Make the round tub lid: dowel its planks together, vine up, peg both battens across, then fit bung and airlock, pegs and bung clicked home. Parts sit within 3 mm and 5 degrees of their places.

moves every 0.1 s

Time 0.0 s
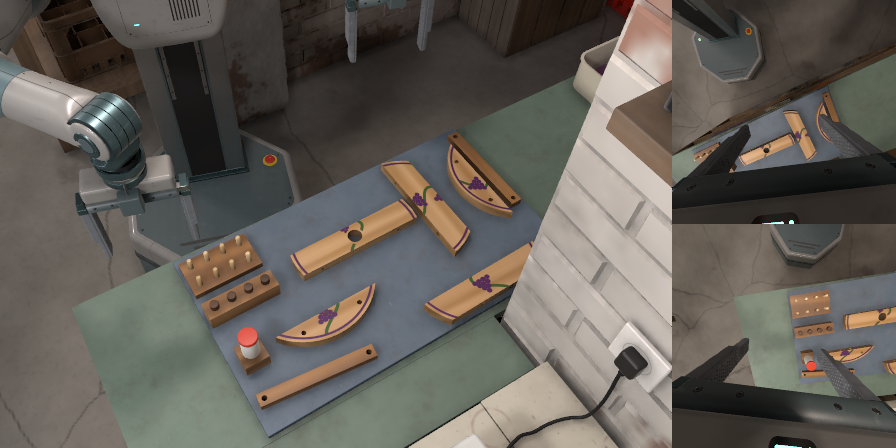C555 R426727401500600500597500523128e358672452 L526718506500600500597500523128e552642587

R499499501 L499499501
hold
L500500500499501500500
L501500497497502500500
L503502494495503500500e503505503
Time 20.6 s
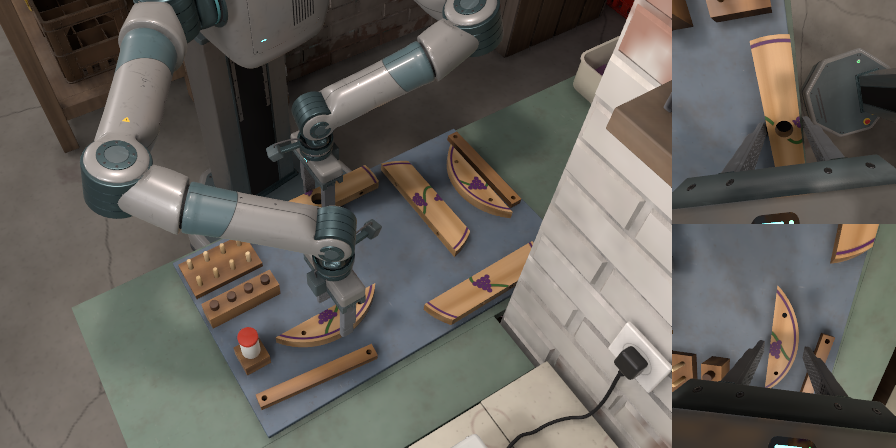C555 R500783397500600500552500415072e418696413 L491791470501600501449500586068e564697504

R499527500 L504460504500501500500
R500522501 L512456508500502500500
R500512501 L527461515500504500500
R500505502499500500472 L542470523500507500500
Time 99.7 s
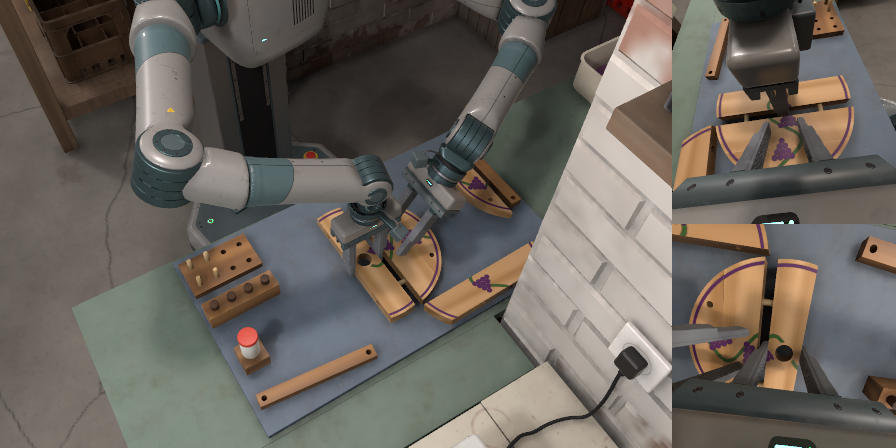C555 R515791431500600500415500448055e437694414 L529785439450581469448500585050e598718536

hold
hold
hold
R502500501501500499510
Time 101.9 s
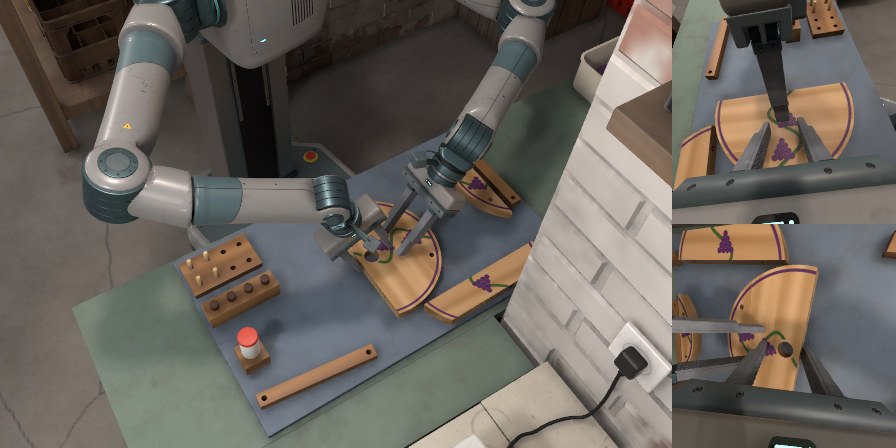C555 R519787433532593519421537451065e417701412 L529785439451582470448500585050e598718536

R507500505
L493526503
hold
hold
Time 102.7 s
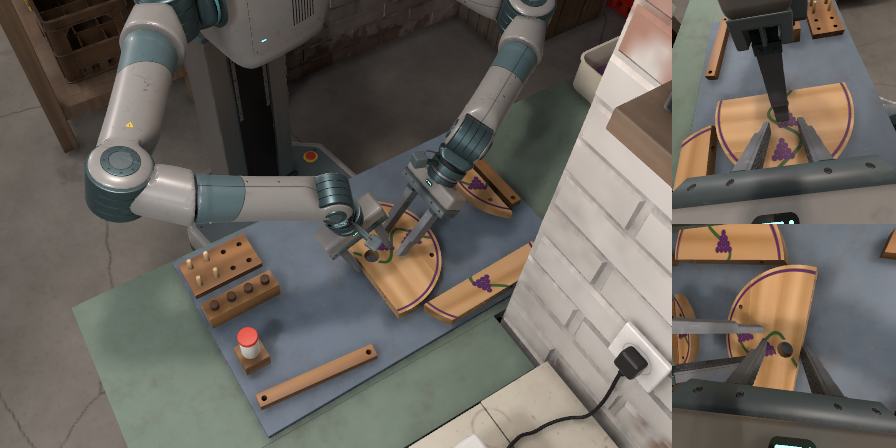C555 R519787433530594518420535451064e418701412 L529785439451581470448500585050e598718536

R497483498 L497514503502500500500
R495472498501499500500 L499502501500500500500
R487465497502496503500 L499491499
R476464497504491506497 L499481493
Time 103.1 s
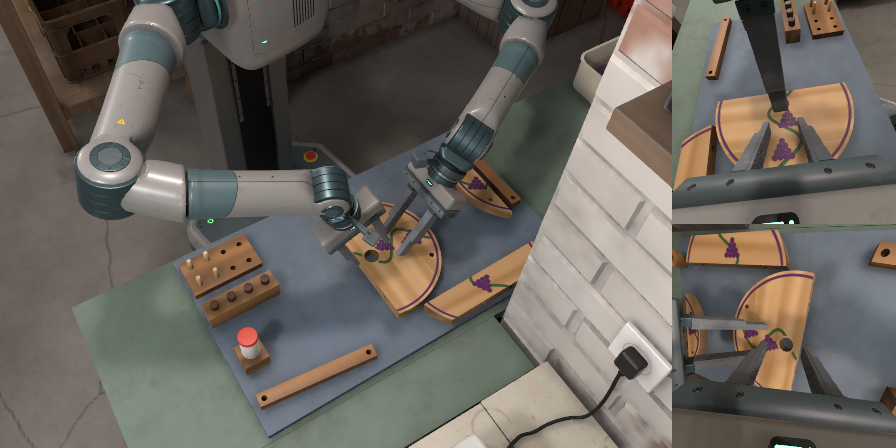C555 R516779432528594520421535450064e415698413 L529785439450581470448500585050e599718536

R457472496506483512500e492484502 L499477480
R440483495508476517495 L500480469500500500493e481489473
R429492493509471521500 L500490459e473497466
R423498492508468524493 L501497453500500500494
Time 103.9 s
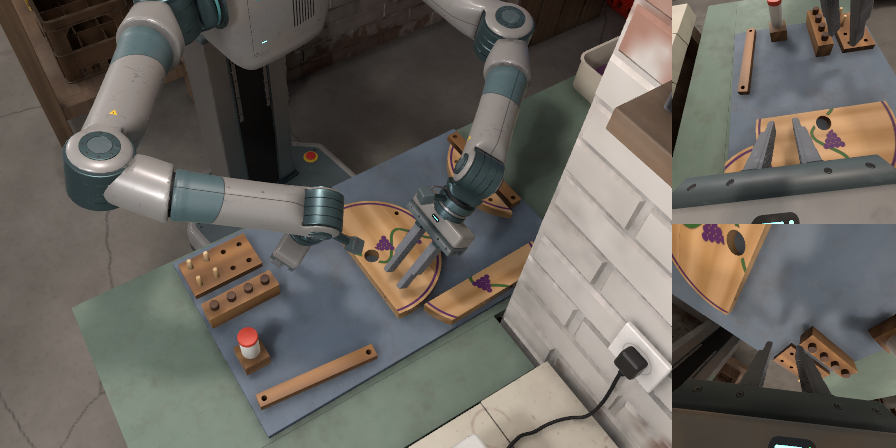C555 R472773427466589531455514412037e412692413 L529781415450581471448499586031e583717519

R429500492499468524500 L500515488
R436501492498470522495 L500514494
R444505493497474519500 L499514499
R453509495496477515497 L497516501500500499500
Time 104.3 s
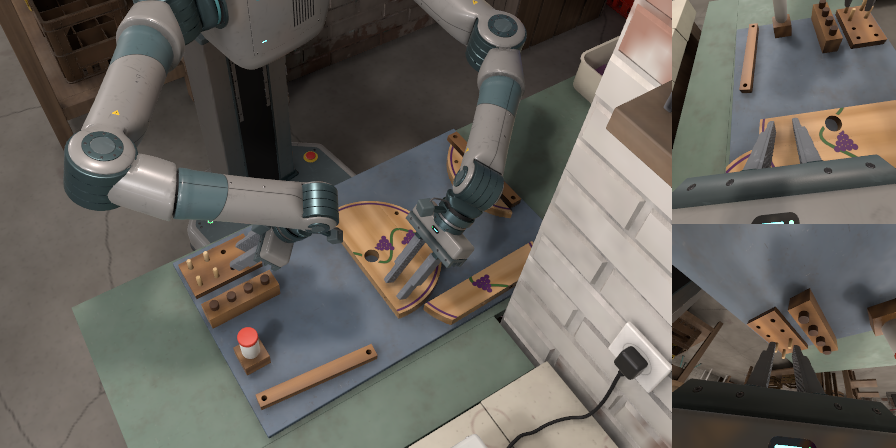C555 R451774424439578513484505401029e412692413 L529785413450581470448500585031e580720516

R463513496497482512500e502506499 L495521502501500499500
R472514496497486509497e503507499 L493526503503500499500
R481513496498490507500e504506499 L493527503
R487511497499493504500e504505500
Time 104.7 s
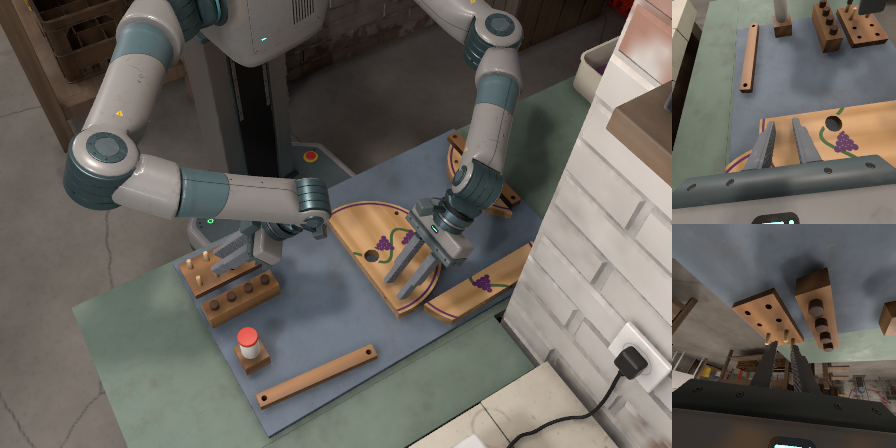C555 R442778423430572501500500400026e412694413 L529785413450581470448500585031e579720515

Re502503500
hold
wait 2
L493527503
hold
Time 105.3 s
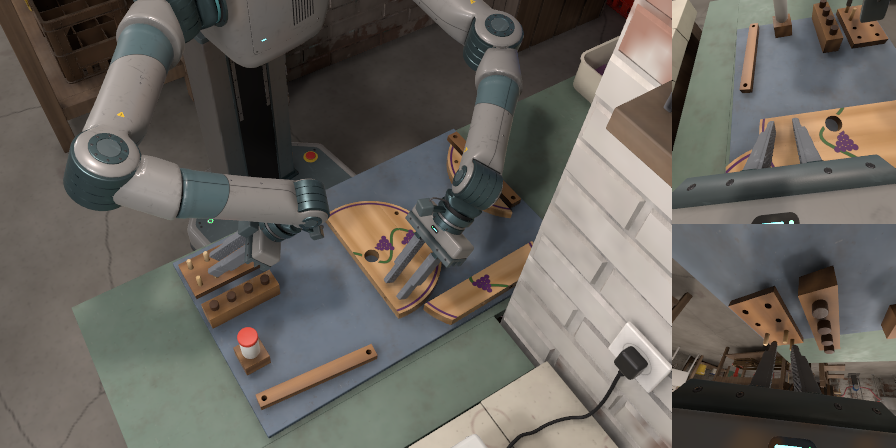C555 R441779423430571499502500400026e412694413 L529785413450581470448500585031e579721515

hold
R499509499
R499517498
R499520498500500501500
R499516499
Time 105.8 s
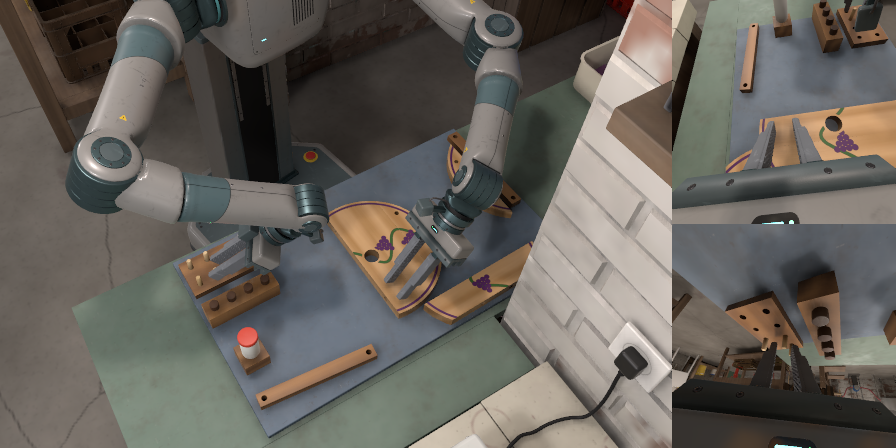C555 R440783423429571499502500400026e413697413 L529785413450581470448500585031e579721515

R500510499
R500505499500500500474
hold
hold
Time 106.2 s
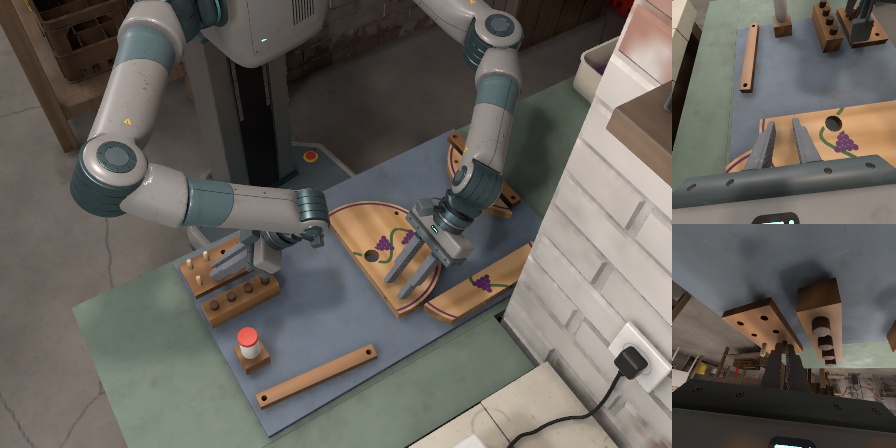C555 R440785423429570499502500400009e414698413 L529785413450581470448500585031e579721515

hold
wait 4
R500499499
R500487499
R500474499500500499500
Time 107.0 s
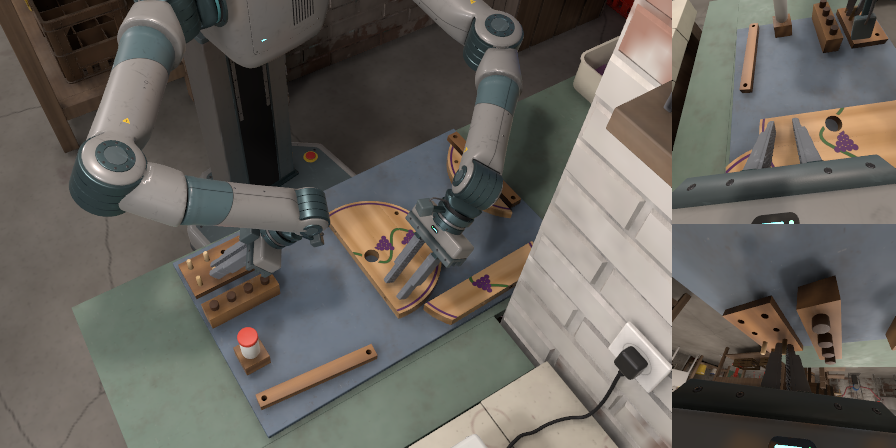C555 R441783423429571499502500400009e414698413 L529785413450581470448500585031e579721515

R502460499500500498500e491473503
R505455500500499496500e493461505
R514464501501497490500e492463506
R523479502501494484500e486475505
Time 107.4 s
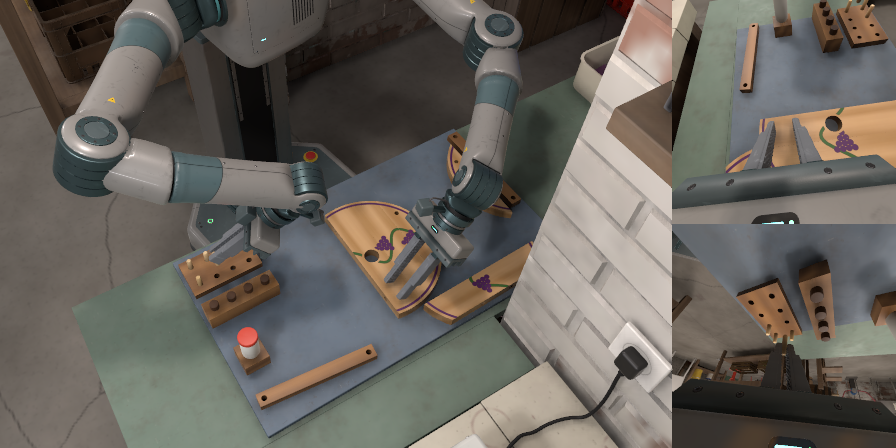C555 R443770423435576497504500400009e411687414 L529785413450581470448500585031e579720515

R535496502503492475500
R545507501504489468500
R553513499505488464500
R558515497506487461500
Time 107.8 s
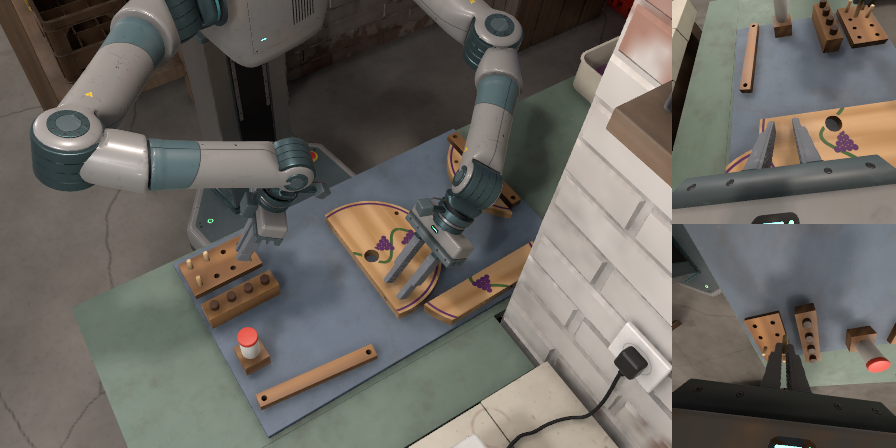C555 R458772424465593495516501401009e402686415 L529785413450581470448500585031e579720515

R563516493508487460500
R565516489510487460500
R568516484511487461500
R570515479512487461500
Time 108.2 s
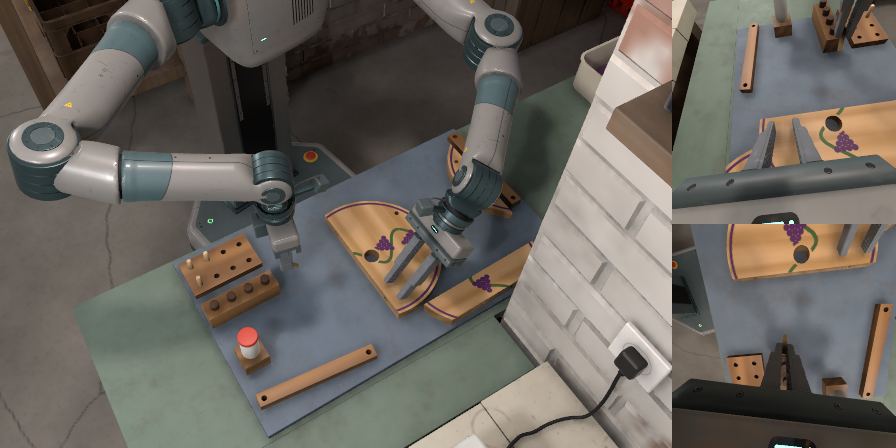C555 R479777421507600504531502405009e392693417 L529785413450581470448500585031e579720515

R571515475513487462500
R570514472514488463500
R565513471513490467500
R559513471512492471500
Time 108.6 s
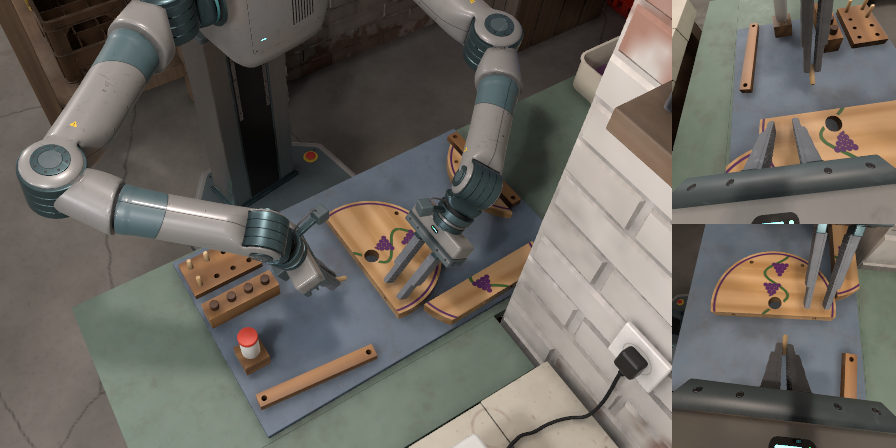C555 R501781413542588523545502411009e391704416 L529785413450581470448500585031e579720515

R551513474511493476500
R543514477509494480500
R533517483507496485500
R523519488505497490500
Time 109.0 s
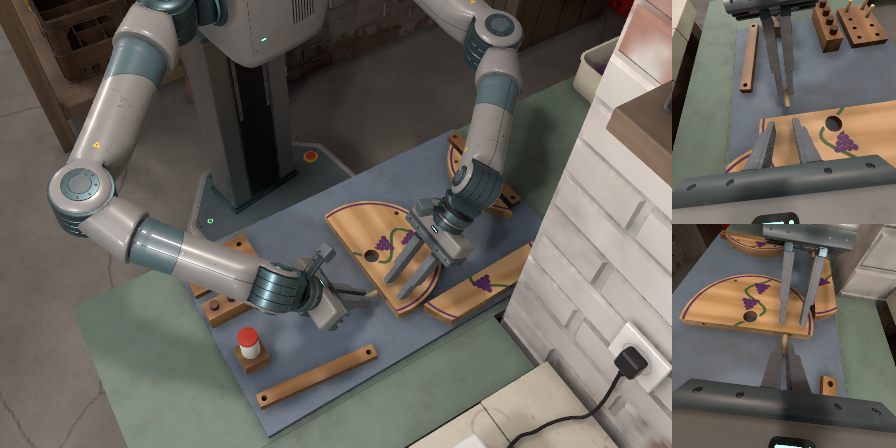C555 R515785406558574535551500414009e399715415 L529785413450581470448500585031e579720515

R513519493503498494500
R507515496e509510500
R502511498
hold
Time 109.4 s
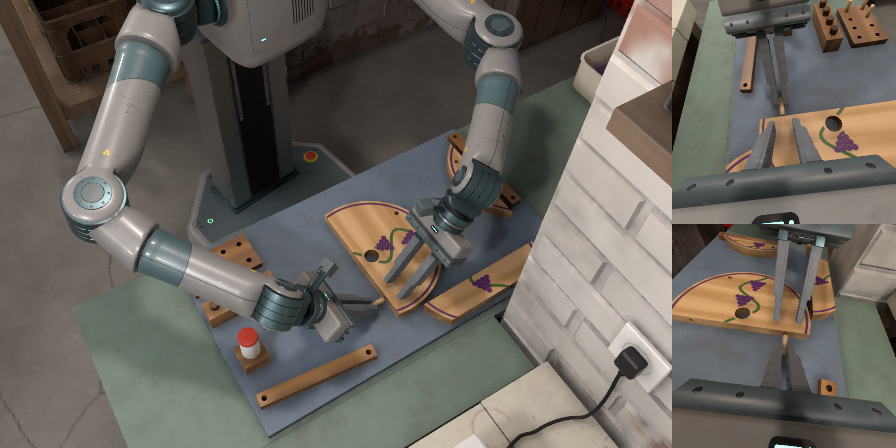C555 R517790405560571537552500415009e402720415 L529785413450581470448500585031e579720515

hold
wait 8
R503501500
R505501502500501500500
R508501504
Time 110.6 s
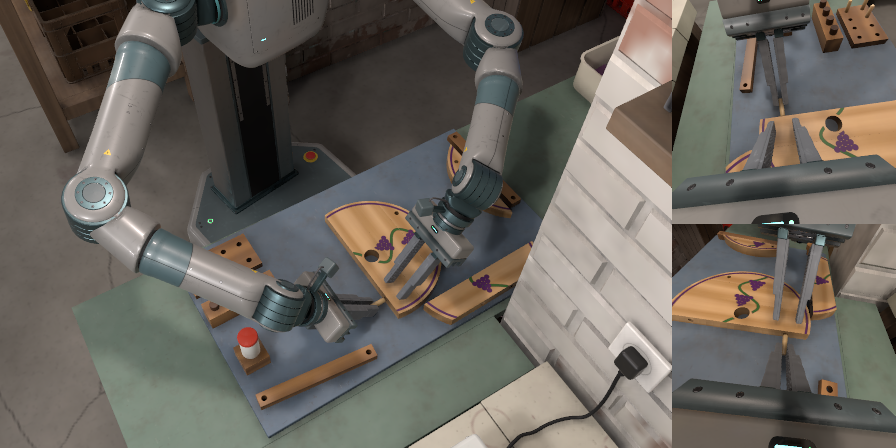C555 R518790406560571537552500415009e403720415 L529785413450581470448500585031e579720515

R509501507501500499500
R512501509
R514501510501499498500
R513501510
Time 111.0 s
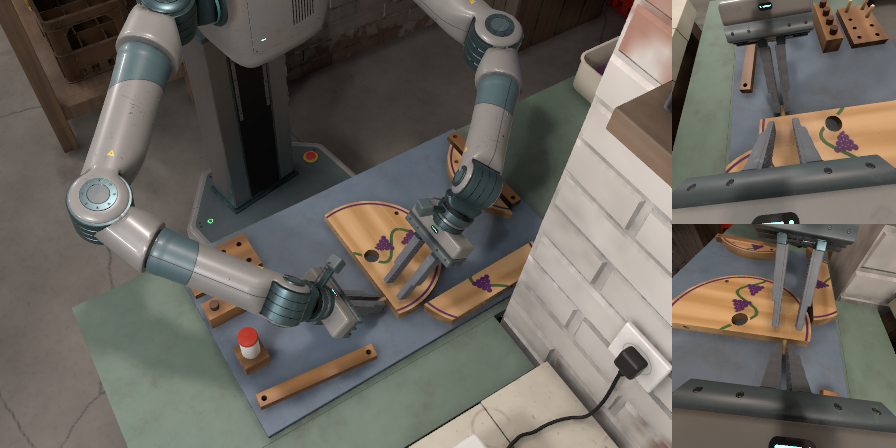C555 R521790408561570537552499415009e405721415 L529785413450581470448500585031e579720515

R512501510501498499500
R510501509
R512501510
hold
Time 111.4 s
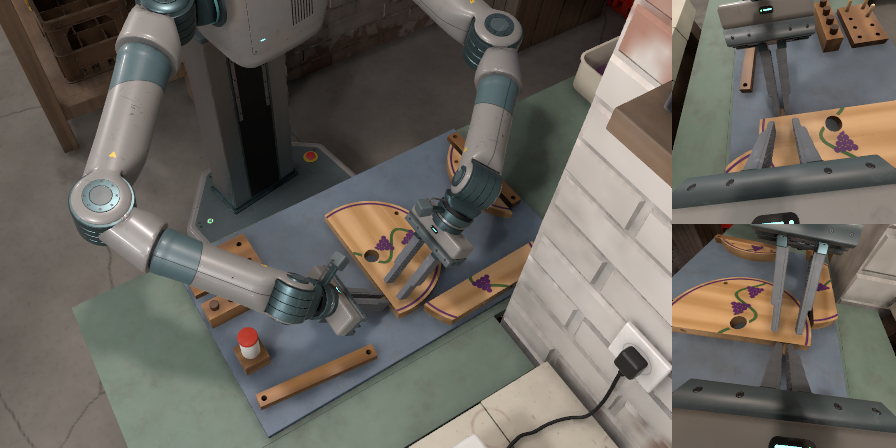C555 R523790409561570537552499415009e406721415 L529785413451582470448500585031e579720515

R511501510502499499500 L492527502502501500500
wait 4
R512501510
hold
hold
R506501504501499500500 L495515502501500500500
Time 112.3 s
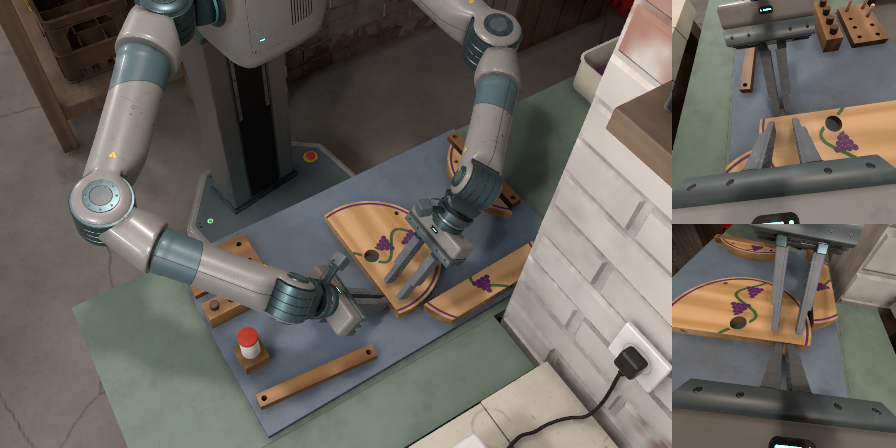C555 R523790409561571537552500415009e406721415 L529785413451582470448500585031e579720515

R501501500500500501500 L497502501500500500500
R500501498 L496490504
R500501499500501500512 L493480510499500501500
L485476523499500501497
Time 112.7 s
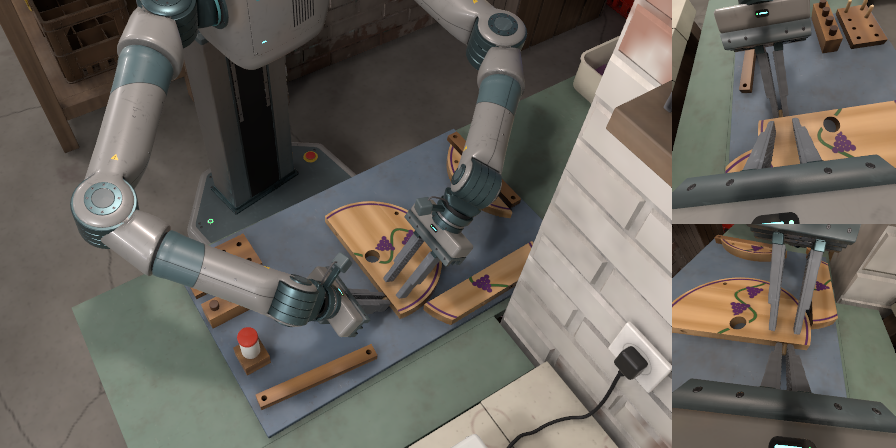C555 R523790408560571538553501415020e406721415 L528784413451582470448500585031e581719517

L478479538
L469489553
L464497561
L464501562
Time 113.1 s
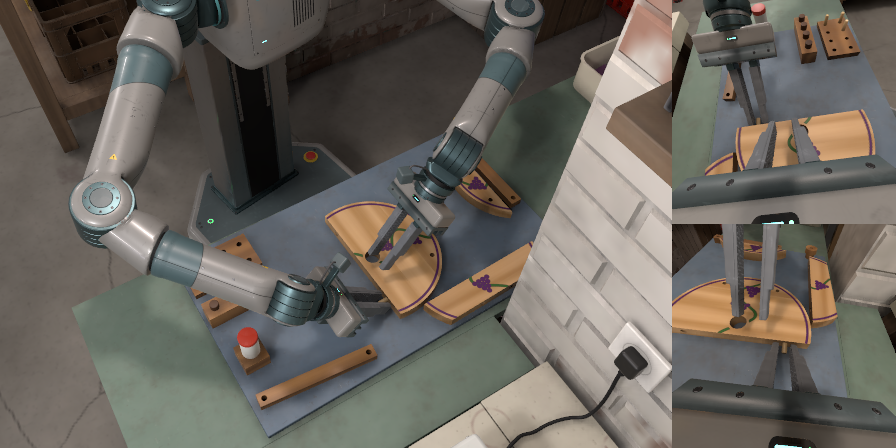C555 R523790408561571537552500414021e405721415 L520779427451581469447501585029e590714525

R500498501 L466503559e517490518
R499487501499500501500 L470504553
R497474502499500502500 L473505545
R487467507497501505500e490472498 L479509536
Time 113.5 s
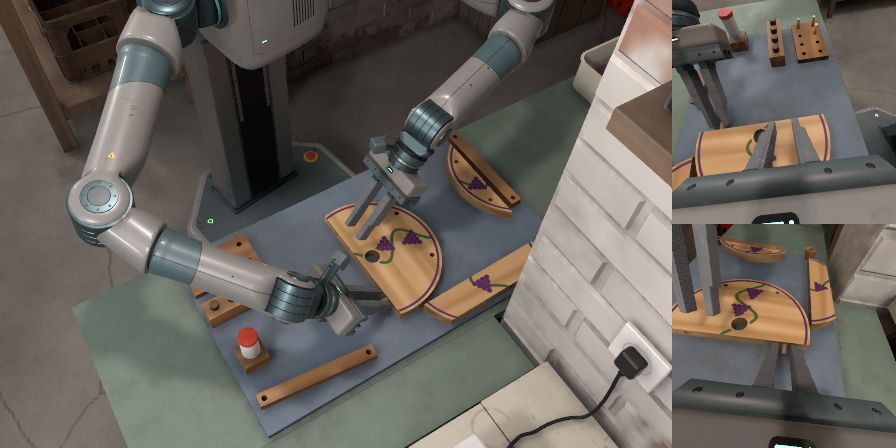C555 R522787408560571536552500414021e405719415 L509780445451581469447501585029e595710531

R474470514494501510500 L485513527501501500500
R455480523490502517500 L491515517
R438490531487503523500 L494515510
R425497535484503529500 L496516505
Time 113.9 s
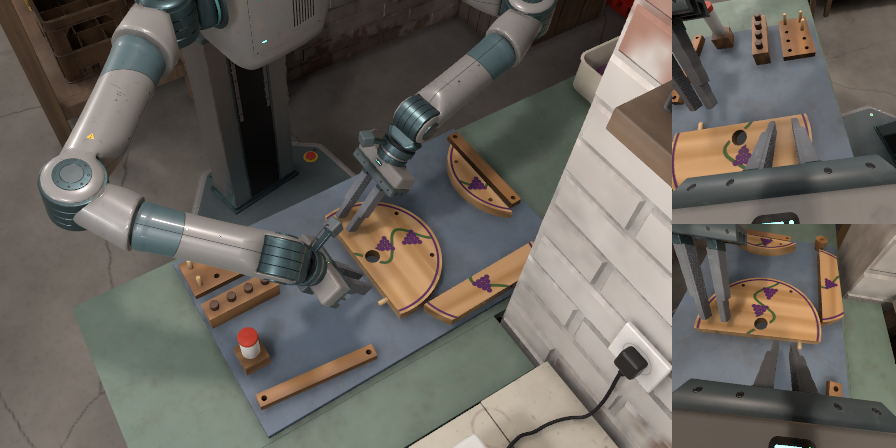C555 R510779414548583528550500413021e396706415 L505784451451581470448500585029e596712532

R418499536482504533500 L497516503501500500500
R415500533481504536500 L497519503502500499500
R414501529481505538503e505470501 L496524503503500498500
R415501523481505539500 L496525504
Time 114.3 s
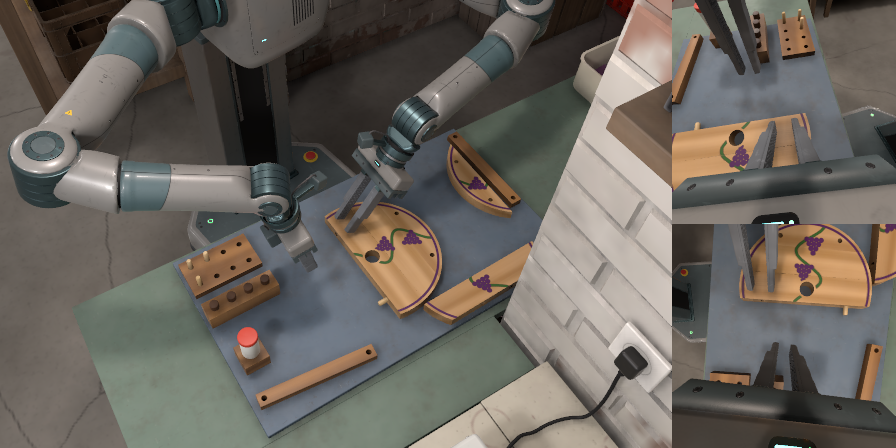C555 R483779426515599508546500411024e390695417 L505785452450581469448500585029e596713532

R417501518481505540500
R422500512482504539500
R429499508484504538500
R437499505486503534500
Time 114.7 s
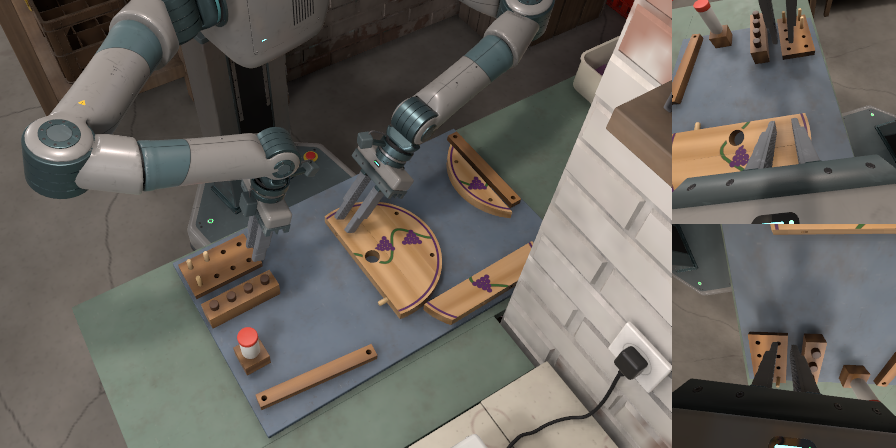C555 R458780431473595488540500409024e399690415 L505785452451581469448500585029e596713531

R445499504487503531503e541498494
R454499502490503526500
R462499501492503523500
R469499500494502518500
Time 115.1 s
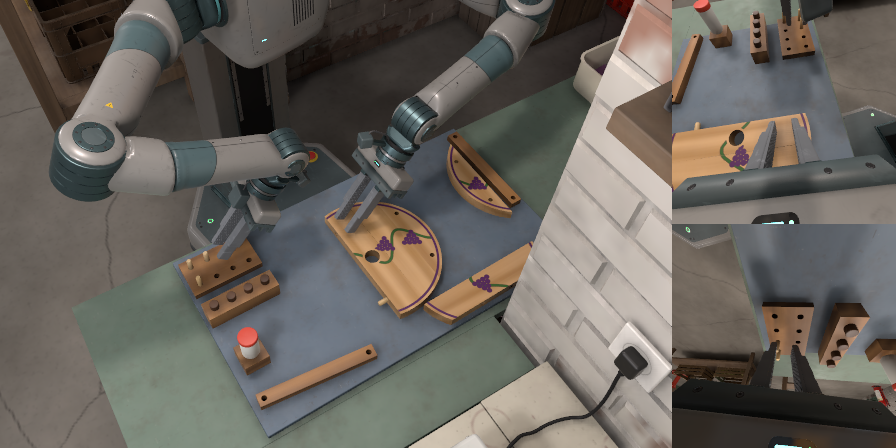C555 R441779432445580478537500407027e409690414 L505785452451581469448500585029e596713531

R476500500495501515500
R484500499
R492500500498501505500
hold
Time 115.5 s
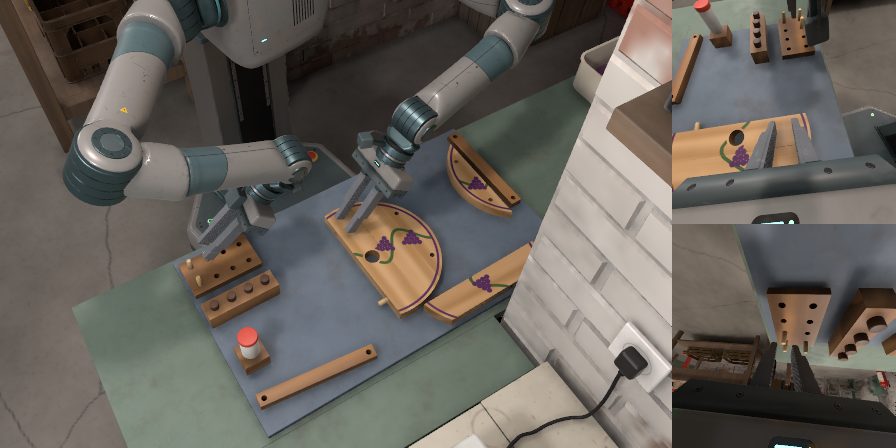C555 R435779432435571475536500407027e414691413 L505785452451581469448500585029e596713531

hold
hold
R500500499
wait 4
R499500500
hold
hold
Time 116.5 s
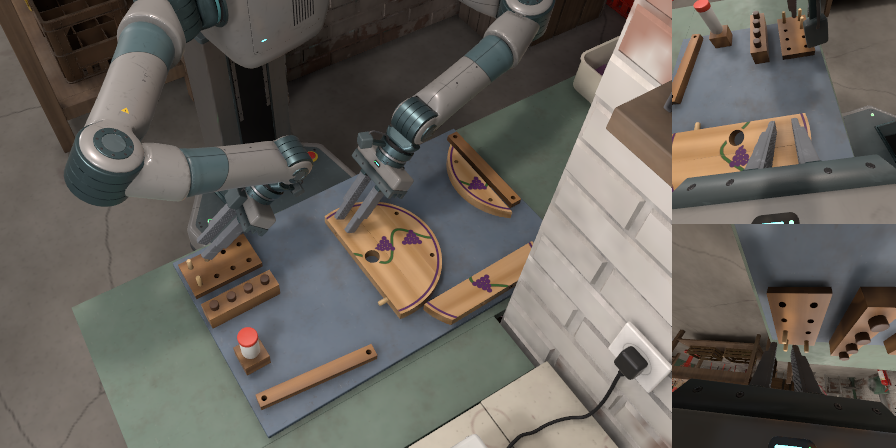C555 R435779433434571475536500407027e414692413 L505785452451581469448500585029e596713531

hold
R499508500
R499515500
R499518500
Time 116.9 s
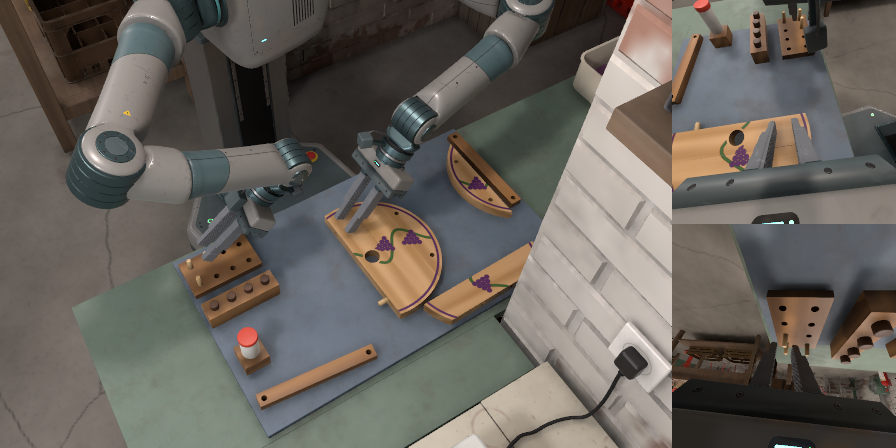C555 R435782433434571475536500407027e414693413 L505785452451581469448500585029e596713531

R500515500
hold
R500504500500499500474
hold
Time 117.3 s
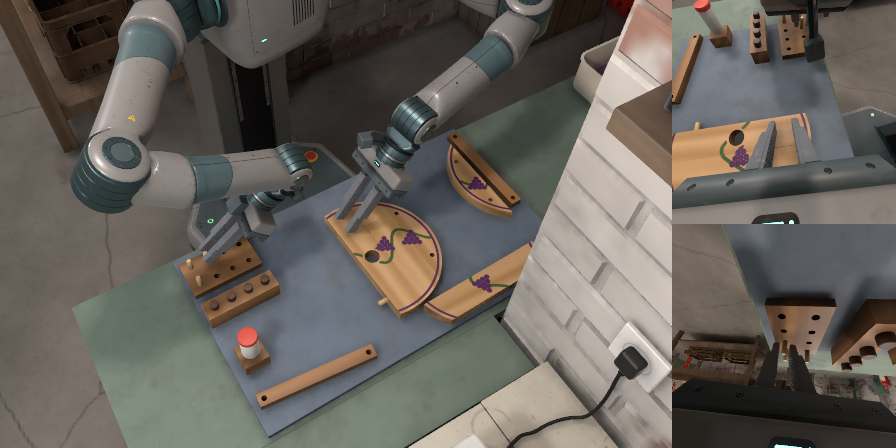C555 R435785433434571475536500407009e416695413 L505785452451581469448500585029e596713531

hold
hold
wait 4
R500498499
R500487499
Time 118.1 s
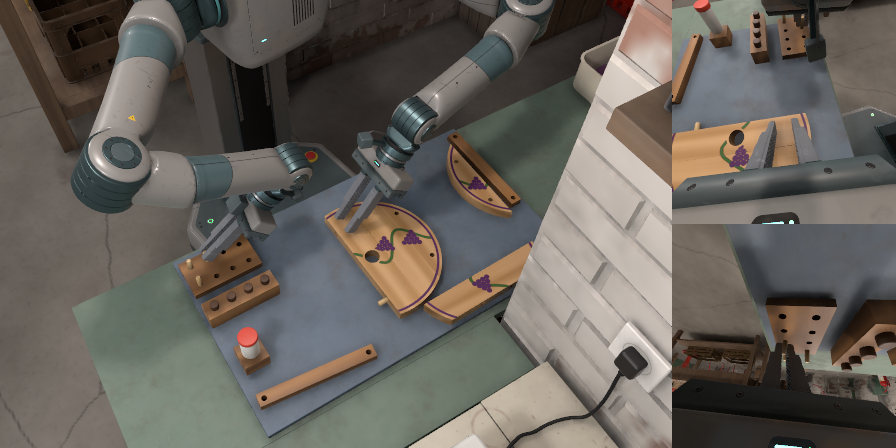C555 R435784433434571474536500407009e416695413 L505785452451581469448500585029e596713531

R500474499e492480501
R502461500501500498500e488472504
R506456501502500495500e481468505
R516466503505499488500e474474506
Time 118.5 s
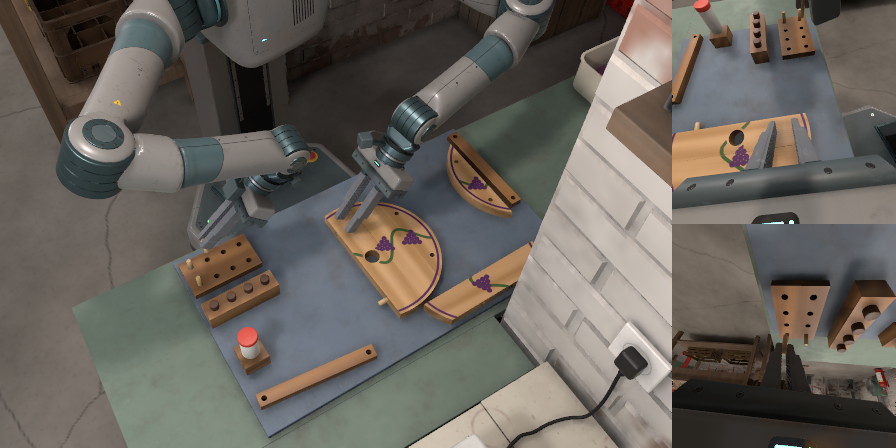C555 R436772433437573475537500407009e412688414 L505785452451581469448500585029e596713531

R527481504508498481500
R538498507512497473500
R547508508515496467500
R552514509517495463500
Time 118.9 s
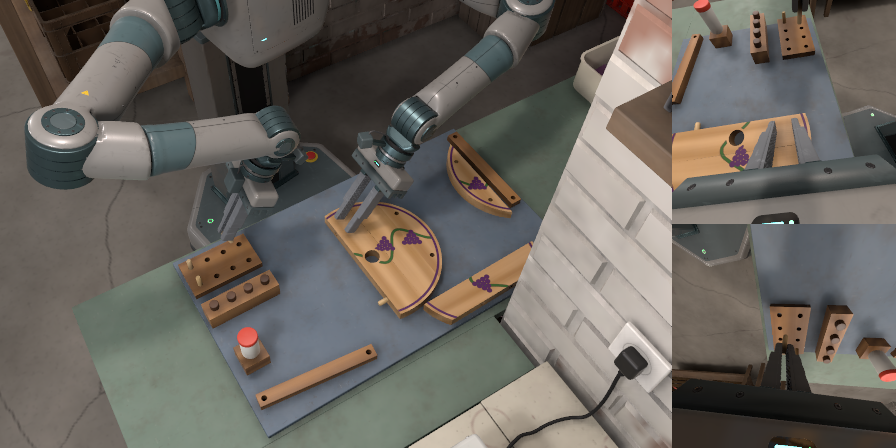C555 R449771436462591485540501408009e400685416 L505785452451581469448500585029e596713531

R554516510517495461500e445521511
R555516510518495461500e447523513
R555516510518495461500e450526514
R556516509519495461500
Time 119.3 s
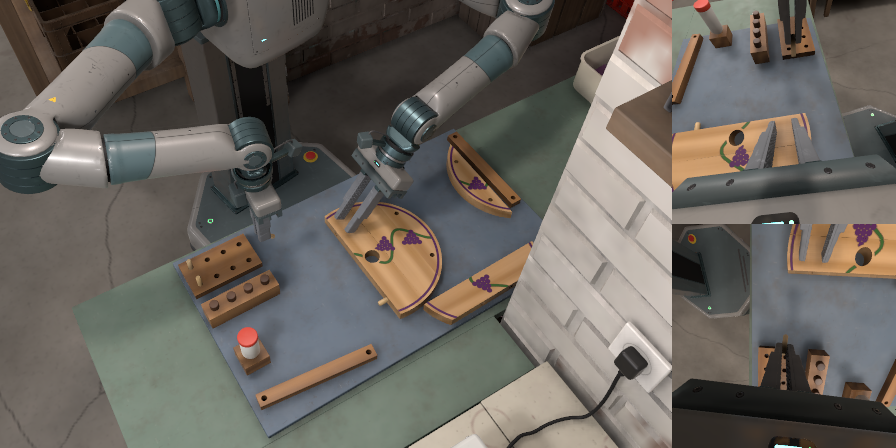C555 R466776439504600504546501411009e384691419 L505785452451581469448500585029e596713531

R554516509519495462500
R551515508519496464500
R547514508518496467500
R542513506516497470500
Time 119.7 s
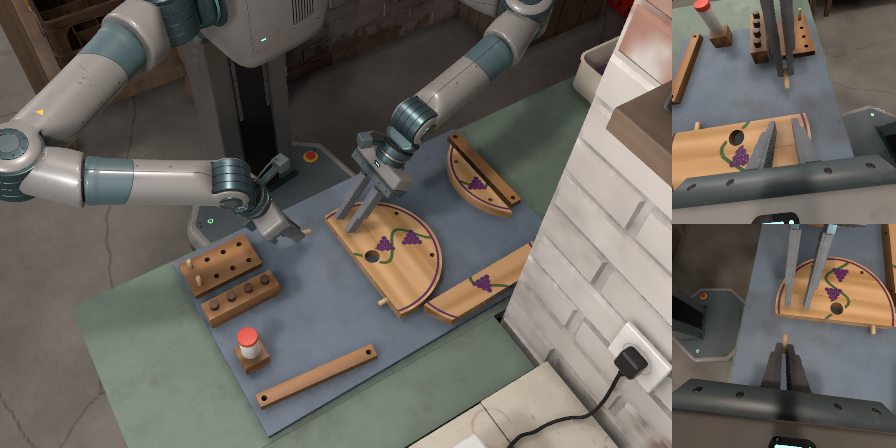C555 R483781443541588526551501414009e374701423 L505785452451581469448500585029e596713531

R536515505514498474500
R528518503511499480500
R520520502508499485500
R513519501505500491500
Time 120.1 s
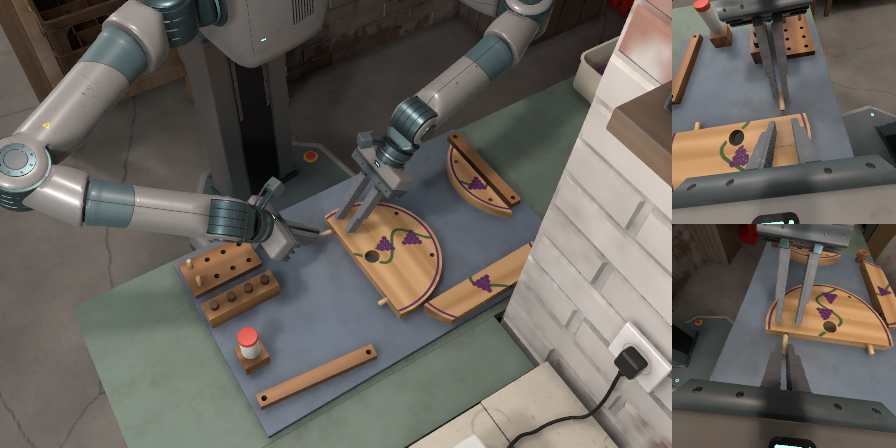C555 R492786444558573536553500415009e373709424 L505785452451581469448500585029e596713531

R507516501503500495500
R503511501
hold
hold
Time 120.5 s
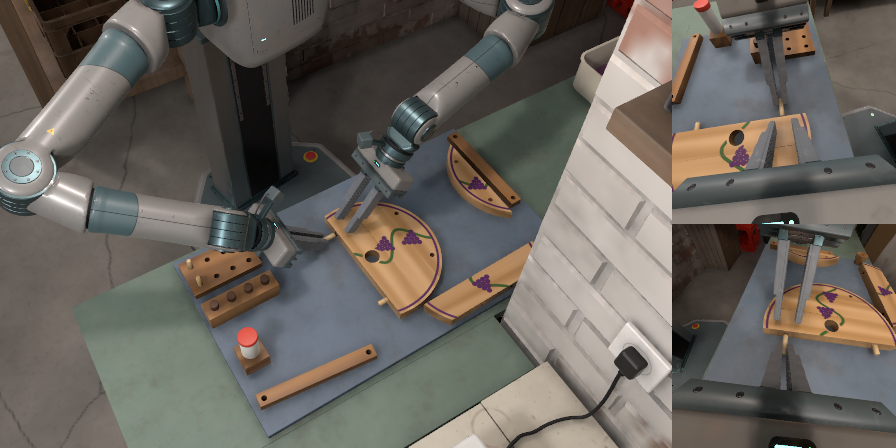C555 R493790444560570538553500415009e374712423 L505785452451581469448500585029e596713531

hold
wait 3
R502500500500499500500
R504500502499498501500e507497496
R506500504500498500500e511497495
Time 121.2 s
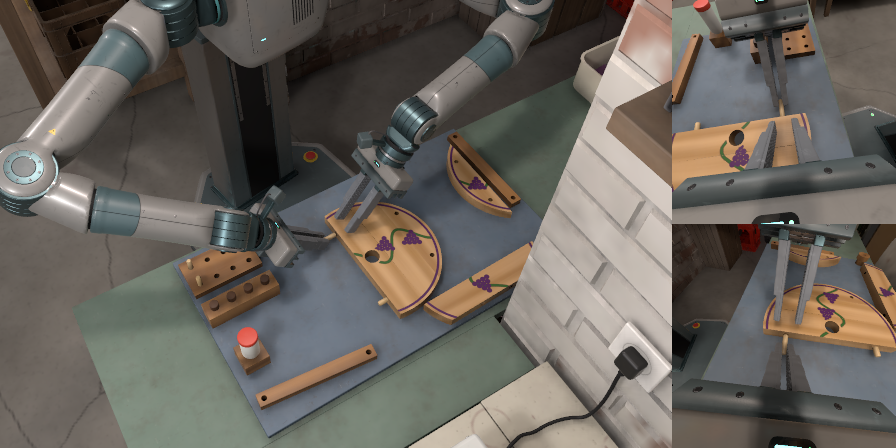C555 R494790445559571538554500416009e374712423 L505785452451581469448500585029e596713531

R508500506e511498495
R510500507501499499500
R513500510501499498500
R515500512
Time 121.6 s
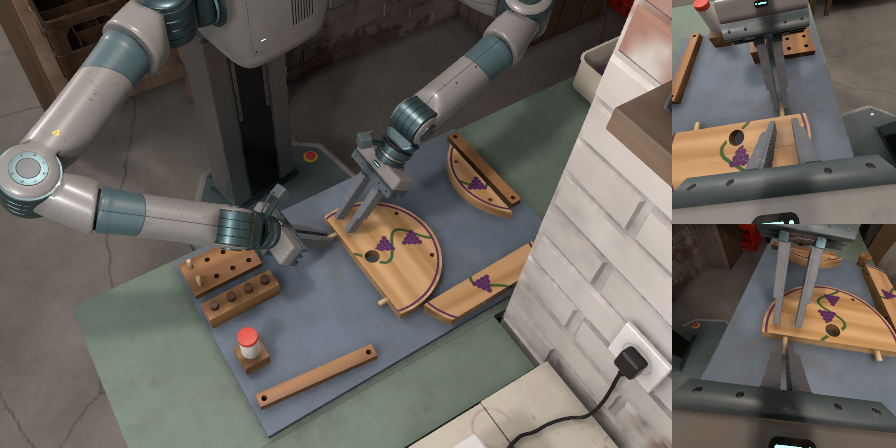C555 R496790445559571538554500416009e377711422 L505785452451582470448500585029e596713531

R515499513
R517499514
R517499514 L495525503
R515499512
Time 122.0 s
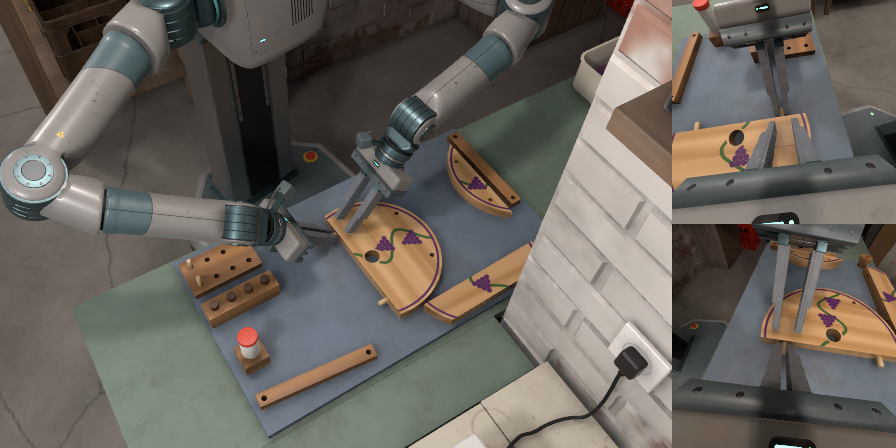C555 R498790447559571538554500416009e379711421 L505785452451582470448500585029e596713531

hold
hold
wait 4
R504499504501499499500 L497514502501500500500
R500500500501500500500 L498502501500500501500
